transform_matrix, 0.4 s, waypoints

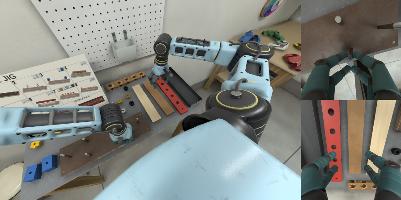R 412 -373 121, 0 0 -100, 16 99 0, 63, tips 19 -40 131, 19 40 131, -19 40 131, -19 -39 131. L 287 -48 62, 0 0 -100, -50 -87 0, 11, tips 19 12 131, 19 -15 132, -19 -7 130, -19 8 130. Base. Camera 108 -49 577, 43 -37 -82, -64 -76 0
right matrix: -0.987 0.162 0.004 0.412 0.162 0.987 0.001 -0.373 -0.003 0.002 -1.000 0.121; gripper: 0.063; thumb: 0.019 -0.040 0.131; index: 0.019 0.040 0.131; middle: -0.019 0.040 0.131; ring: -0.019 -0.039 0.131
left matrix: 0.867 -0.499 -0.002 0.287 -0.499 -0.867 0.000 -0.048 -0.002 0.001 -1.000 0.062; gripper: 0.011; thumb: 0.019 0.012 0.131; index: 0.019 -0.015 0.132; middle: -0.019 -0.007 0.130; ring: -0.019 0.008 0.130
base: 0.000 0.000 0.000

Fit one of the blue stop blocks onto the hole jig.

right matrix: -0.987 0.162 0.004 0.412 0.162 0.987 0.001 -0.373 -0.003 0.002 -1.000 0.120; ring: -0.019 -0.040 0.131
left matrix: 0.859 -0.511 0.003 0.291 -0.511 -0.859 0.000 -0.038 0.003 -0.001 -1.000 0.088; gripper: 0.044; thumb: 0.019 0.030 0.131; index: 0.019 -0.031 0.131; middle: -0.019 -0.029 0.131; ring: -0.019 0.029 0.131
base: 0.000 -0.001 -0.001
